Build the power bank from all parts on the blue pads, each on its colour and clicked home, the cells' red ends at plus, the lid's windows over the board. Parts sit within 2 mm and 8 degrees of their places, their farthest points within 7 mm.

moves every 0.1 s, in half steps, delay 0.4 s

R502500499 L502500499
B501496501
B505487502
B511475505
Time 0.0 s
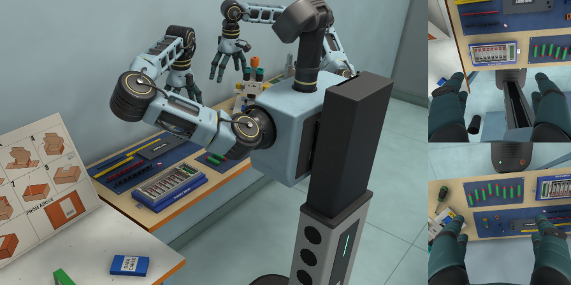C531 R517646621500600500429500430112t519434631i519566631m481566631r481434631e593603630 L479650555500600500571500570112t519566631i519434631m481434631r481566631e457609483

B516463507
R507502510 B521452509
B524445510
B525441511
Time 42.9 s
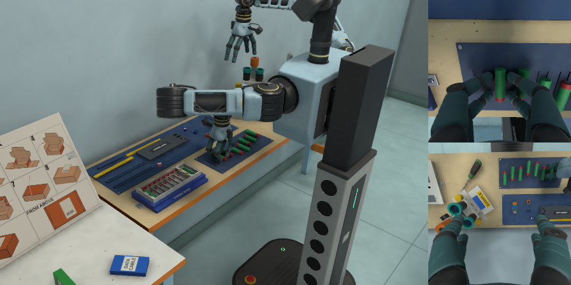C531 R531646672500600500434500425112t519434631i519566631m481566631r481434631e605603686 L512721602500600500565500576020t519518631i519482631m481481631r481518631e474639541

L498474497500496500500t500493497i500511496m500511495r500489496
L488446486498480501500t500492497i500513495m500513495r500487495
L476424470497456502500
L459430448495426506500e505466431
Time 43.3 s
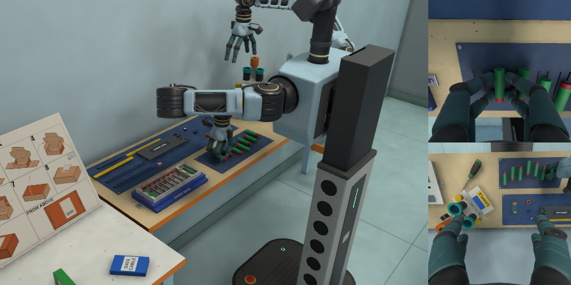C531 R531646672500600500434500425112t519434631i519566631m481566631r481434631e605603686 L513721602500600500565500576013t519514631i519485631m481485631r481515631e474639541

L445450433494404509500
L436476423494388512500
L432490421493382515500
L431498419494380516500
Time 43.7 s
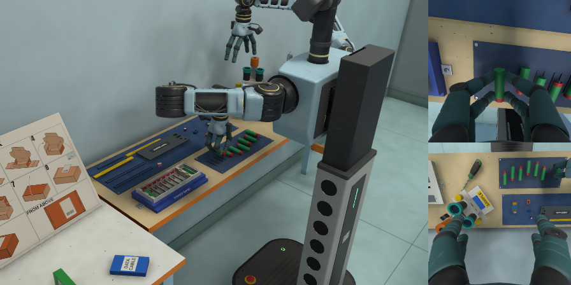C531 R531646672500600500434500425112t519434631i519566631m481566631r481434631e605603686 L508710597498600498542502591012t519514631i519486630m481486631r481514631e474635534

L431500419496380518500
L432500418498382521500
L432500418499382523500
L432500418500382524500
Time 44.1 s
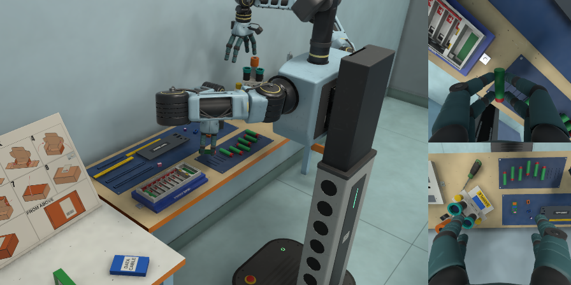C531 R531646672500600500434500425112t519434631i519566631m481566631r481434631e605603686 L497708585494600493484506599012t519514631i519486630m481486631r481514631e477635518

L431500419503382525500
L431500419504382527500
L431500419506382530500
L432500418508382531500
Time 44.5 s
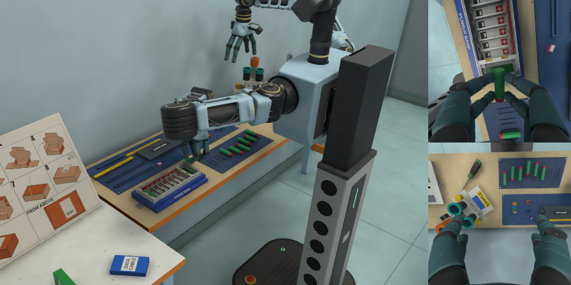C531 R531646672500600500434500425112t519434631i519566631m481566631r481434631e605603686 L484708570488598487420499560012t519514631i519486630m481486631r481514631e483637504

L432500418509384533500
L431500419510386535500
L433502423510390535500
L444506432509406530500
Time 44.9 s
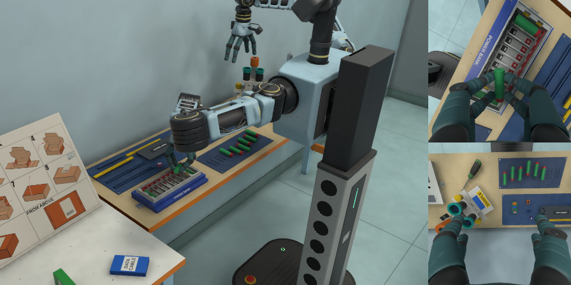C531 R531646672500600500434500425112t519434631i519566631m481566631r481434631e605603686 L472708557484597481402482495012t519514631i519486630m481486631r481514631e491638494

L457508447509426526500
L475510469504454517500e511506492
L488512484
L498512497
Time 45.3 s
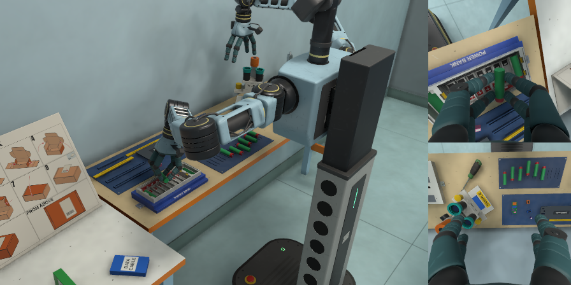C531 R531646672500600500434500425112t519434631i519566631m481566631r481434631e605603686 L461709544479595476427468440012t519514631i519486630m481486631r481514631e497638488

L502510499
L503504500501500502500
hold
hold
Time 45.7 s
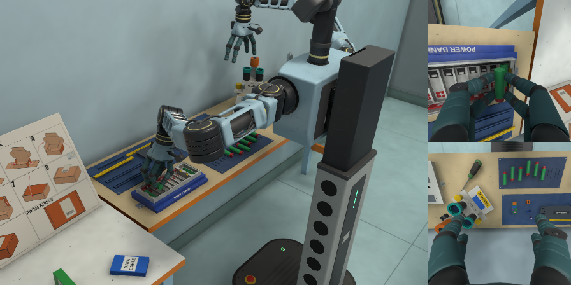C531 R531646672500600500434500425112t519434631i519566631m481566631r481434631e605603686 L458711541478594474438466429012t519514631i519486630m481486631r481514631e498639487

hold
hold
hold
hold
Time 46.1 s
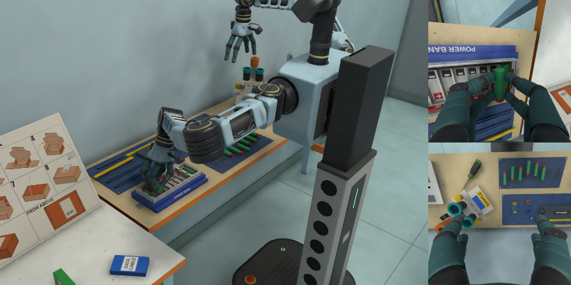C531 R531646672500600500434501425112t519434631i519566631m481566631r481434631e605603686 L458711541478594474438466429012t519514631i519486630m481486631r481514631e498639487

L504498502
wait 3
L503502500500502500500
L501508502
L501518502
L502526499
L502526499
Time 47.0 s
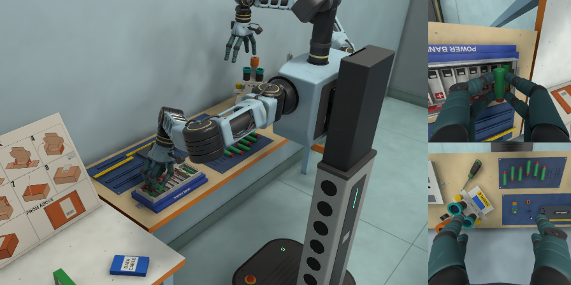C531 R531646672500600500434501425112t519434631i519566631m481566631r481434631e605603686 L458712541478594474438466429012t519514631i519486630m481486631r481514631e498639487

L503520500
L503510500
hold
hold
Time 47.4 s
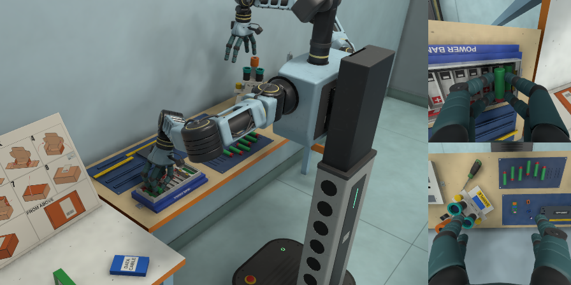C531 R531646672500600500434501425112t519434631i519566631m481566631r481434631e605603686 L458715541478594474438466429012t519514631i519486630m481486631r481514631e497639488

hold
L502502499t500496499i500506498m500506498r500494498
Lt500499500i500499500m500499500r500501500
Lt500502500i500498500m500498500r500502500
Lt500504500i500497500m500497500r500503500
L502494499r500503500
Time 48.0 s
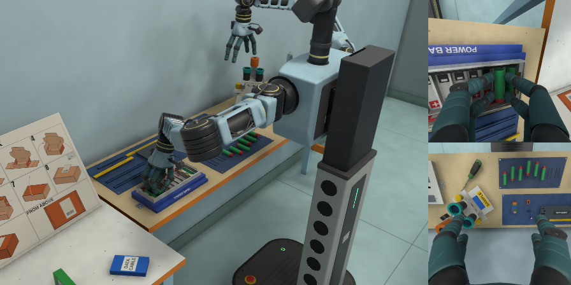C531 R531646672500600500434500425112t519434631i519566631m481566631r481434631e605603686 L458717542477594475438466429012t519514631i519485630m481486631r481515631e497639488

L502484499
L503456500500502500500r500503501
L511434509499510496500t500502500m500499500
L537436535494538487500i500499500m500498500
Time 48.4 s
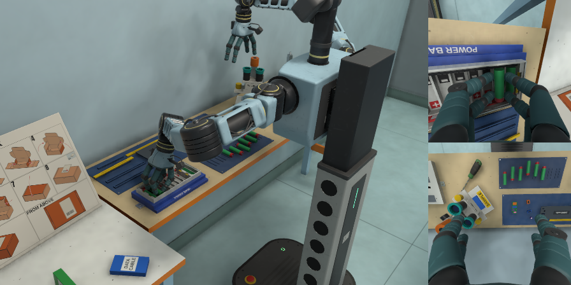C531 R531646672500600500434500425112t519434631i519566631m481566631r481434631e605603686 L459717542477594474438466430017t519515630i519482631m481483631r481516630e497639488

L565456564489570478500
L586478586486594470500
L594490595487604468500e446492555
L598496597489608466500e438486568
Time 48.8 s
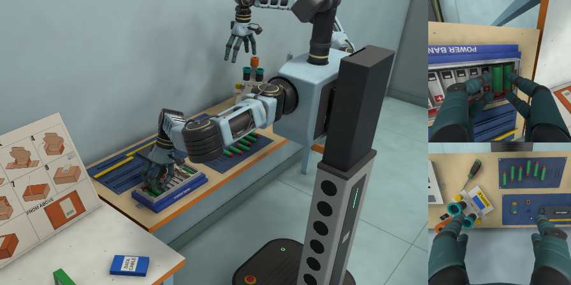C531 R531646671500600500434501425112t519434631i519566631m481566631r481434631e605603686 L460709543478594475433467434021t519519631i519482631m481482631r481519631e498639487

Re498492501 L599498599490610468500e436482580
Re499496498 L599500599491610470500e437482591
L598500597492610471500e440484602
L598500597493610473500e445486613
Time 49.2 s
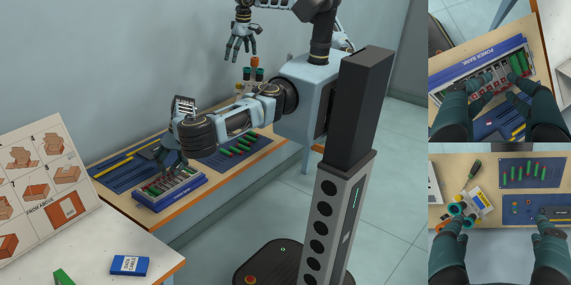C531 R531646672500600500434501425112t519434631i519566631m481566631r481434631e605602686 L473706556481596479406476476022t519519631i519481631m481481631r481519631e490638495

L598498597496610473500e454484621
L598498597498612477500e462486623
L599498599498612477500e472488633
L601500598499612478500e482496633
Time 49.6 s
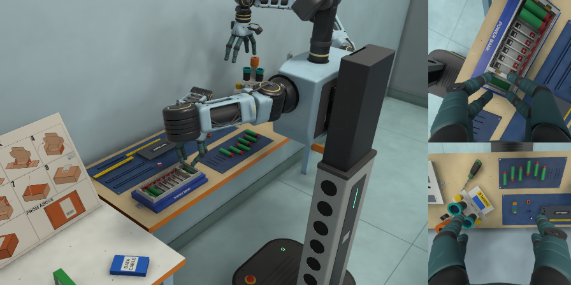C531 R531646672500600500434501425112t519434631i519566631m481566631r481434631e605602686 L489706573486598484408493539022t519519631i519481631m481481631r481519631e480635511

L601500598501612480500e494498637
Re497506502 L601500598503612480500e505502629
L598500597506612484500e516506626
L598506597507612485500e522510621
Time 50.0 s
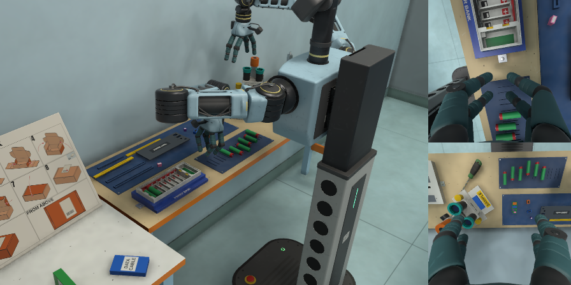C531 R531646672500600500434501425112t519434631i519566631m481566631r481434631e605602686 L507706591491599489457506590022t519519631i519481631m481481631r481519631e474633534

Re498502501 L594512595508610487500e532514615
L581528580506592488500e532520597
L563544561506570491500
L538540537505542494500
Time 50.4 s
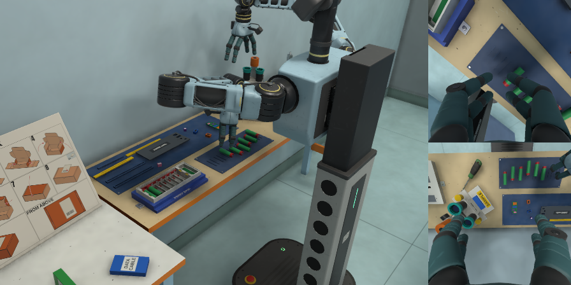C531 R531646672500600500434500425112t519434631i519566631m481566631r481434631e605603686 L523706608495600495521506598022t519519631i519481631m481481631r481519631e476633556

L519530516505522497500
hold
hold
hold
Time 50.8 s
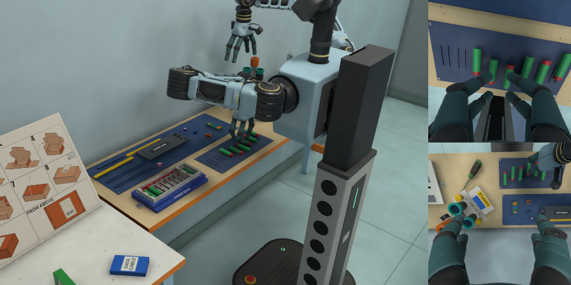C531 R531646672500600500434500425112t519434631i519566631m481566631r481434631e605603686 L534711619499600498560502580022t519519631i519481631m481481631r481519631e481637570

hold
hold
hold
L500500497
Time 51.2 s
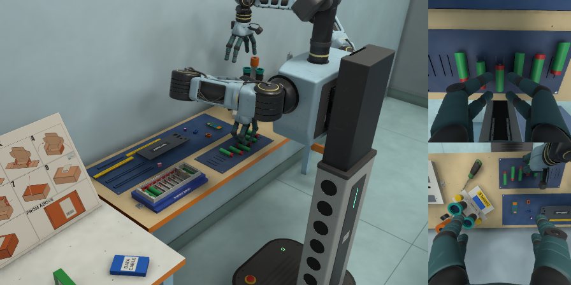C531 R531646672500600500434500425112t519434631i519566631m481566631r481434631e605603686 L536714620500600500565500576022t519519631i519481631m481481631r481519631e482638570

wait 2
L500518497
L502536499
L502544499
L502536499
L500522497
L500510497
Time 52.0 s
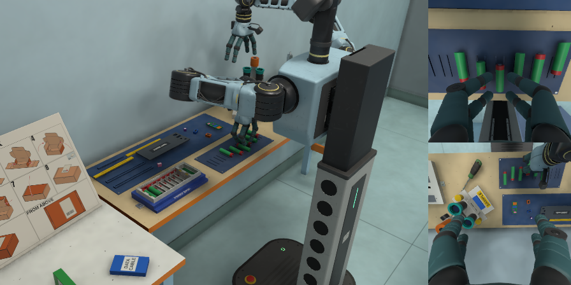C531 R531646672500600500434500425112t519434631i519566631m481566631r481434631e605603686 L536716620500600500565500576022t519519631i519481631m481481631r481519631e482639571

hold
hold
hold
L502500499t500496500i500504500m500505500r500495500
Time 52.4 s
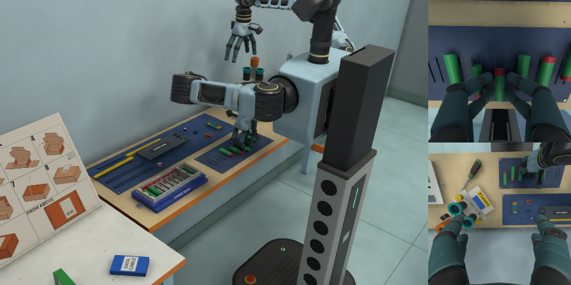C531 R531646672500600500434500425112t519434631i519566631m481566631r481434631e605603686 L536721620500600500565500576022t519519631i519481631m481481631r481519631e482642571

hold
L502502499t500496500i500504500r500495500
L500500497t500496500i500504500m500504500r500496500
L500490497t499500500i500501500m500502499r500498499
L497474495t500497499i500506498m500507497r500493497
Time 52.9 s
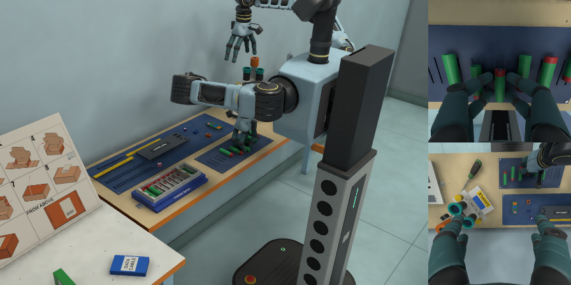C531 R531646672500600500434500425112t519434631i519566631m481566631r481434631e605603686 L536721620500600500565500576017t519516631i519483631m481484631r481516631e482642571

L487446485t500494497i500511495m500512495r500488495
L471424469498500504500t500492497i500512495m500513495r500487495
L448430444495500506500t500493497
L427450422491500509500
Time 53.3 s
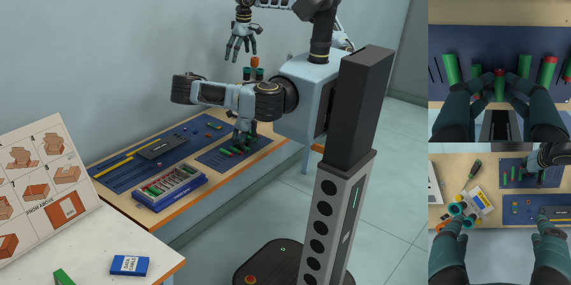C531 R531646672500600500434500425112t519434631i519566631m481566631r481434631e605603686 L536719620500600500565500576013t519515631i519485631m481485631r481514631e482641571

L411476406490500507500
L405490401489500508500
L404498399489500508500e484482374
L404498399487500509500
